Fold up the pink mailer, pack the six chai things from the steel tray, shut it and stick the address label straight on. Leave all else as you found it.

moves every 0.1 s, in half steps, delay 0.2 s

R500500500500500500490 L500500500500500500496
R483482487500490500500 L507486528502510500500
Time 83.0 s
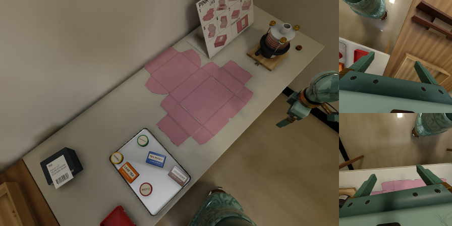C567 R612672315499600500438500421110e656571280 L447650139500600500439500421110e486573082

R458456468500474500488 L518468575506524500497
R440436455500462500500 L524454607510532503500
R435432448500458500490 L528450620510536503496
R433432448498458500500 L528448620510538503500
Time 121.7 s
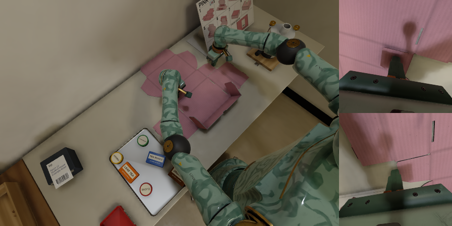C567 R556710408501600501428501431000e608635362 L503709355514598514429520432000e502650276

R488486491
R486476491
R485470489
R483466485
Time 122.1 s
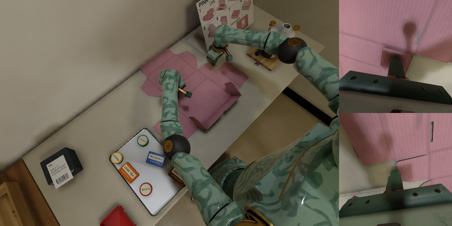C567 R556709408501600502428502431000e608634363 L503709355514598514429520432000e501650276

R481466483
R479468481
R479472483e496478502
R490482493
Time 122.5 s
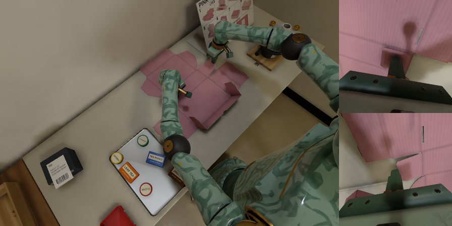C567 R554702406501600501428502431000e610629364 L503709355514598514429520432000e501650276

R504496506
R515522517
R519544521
R515558515
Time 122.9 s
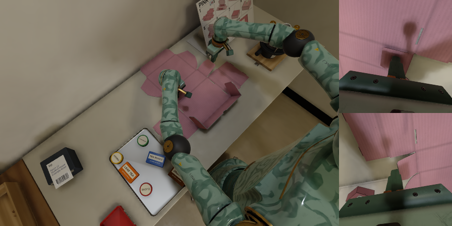C567 R553698405500600501428501431000e610626364 L503709355514598515430521432000e502650276

R508560508
R496538498
R487510489500500500500
R485480487494500506500
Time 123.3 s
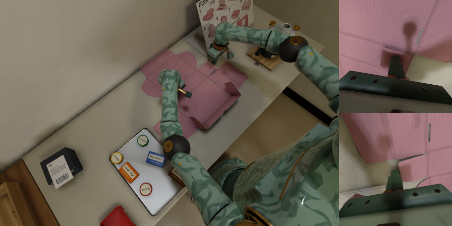C567 R556708408500600500428500431000e608633363 L503709355514598515430521432000e502650276

R483462485485500513500
R477456481481500519500
R471458476481500521500
R468464470485500515500
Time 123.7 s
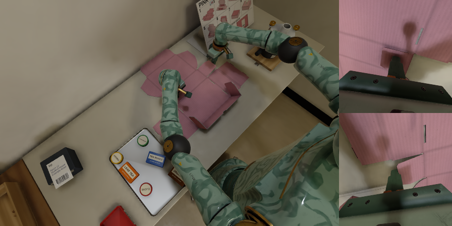C567 R554706406496600496428494431000e609633363 L503709355514598514429520432000e502650276

R464472466492500508500
R462482466e492482500
R462488466
R462498466
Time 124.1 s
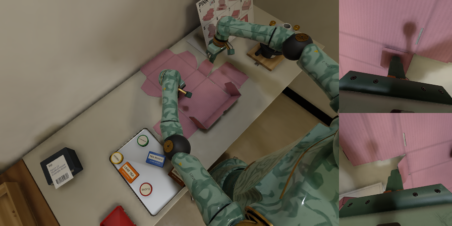C567 R548698400486598486429480432000e611630364 L503709355514598515430520432000e502650276

R462506466
R464516466
R468522468
R471532472
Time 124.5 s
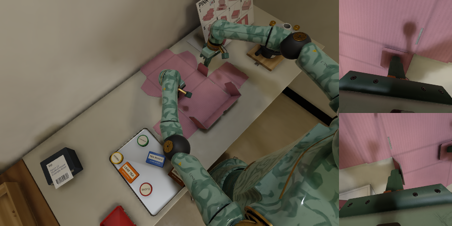C567 R540697393485598486429480432000e608629363 L503709355514598515430520432000e501651276

R475538477 L502512502500504502500
R481544481 L512502507503520516500
R485538487 L521490513506540532500
R496494496502500500500 L531480514510552537500
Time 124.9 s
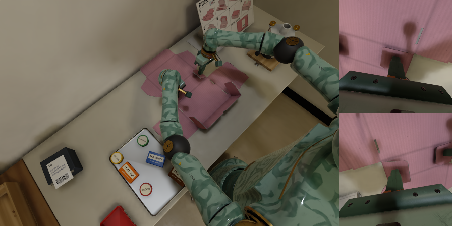C567 R534703387485598486429480432000e603632361 L503709355514598514429520433000e502650276

R506440506504500498500 L536474508512558533500
R515414515506500494500e519442513 L540480496511560521500
R521416519511500491513 L543486488507564510510
R526424529515500491500 L547490482508566504506
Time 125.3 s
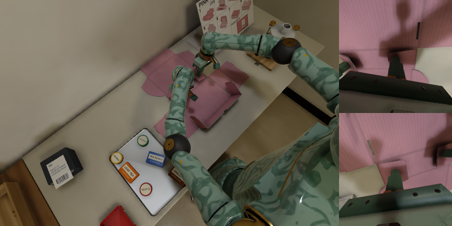C567 R533702386486598487429481432000e603631361 L509706358497598519408504462000e502651276

R526434537520500493540 L553492481508566500508
R512460537528502499537 L561494487510566499500
R496484530532502508500 L564496493510564495521
R493498518522500507500 L570498496512562493500
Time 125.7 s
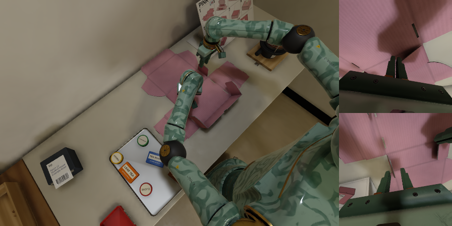C567 R537686392491600497428492431040e607620363 L519704355502597526400500508018e498655271

L572498500514560493521
L574500500514558493500
L568500500514554493500
L544502498508534494500
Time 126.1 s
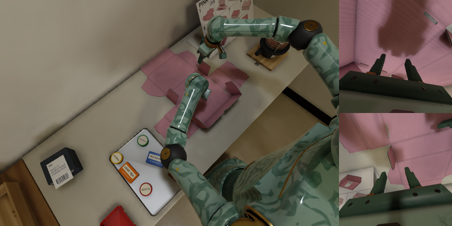C567 R537684396488598513428500431050e610617364 L533703354519594530414501552060e499658270

hold
hold
hold
hold
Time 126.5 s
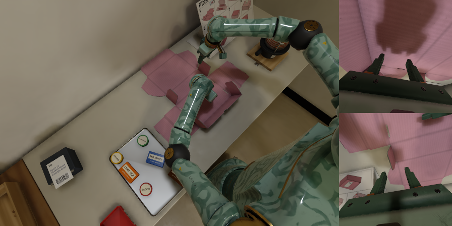C567 R537684396488598513428500431050e610617364 L542703354530591529431500572060e502660270

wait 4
R502498498
hold
R502498498
hold
hold
